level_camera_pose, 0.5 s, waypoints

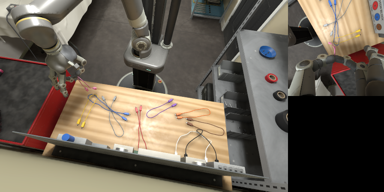R -299 564 389, 6 100 2, -61 5 -79, 0, tips 0 -13 159, 30 94 177, 0 4 161, -30 93 177. Base. Camera 1666, 3 89 46, 100 -3 0
R425641347506600502439505421000t500500500i500500500m500500500r500500500 B500500500

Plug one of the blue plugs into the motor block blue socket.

R417638332500600504419502441000t500523483i500501500m500466469
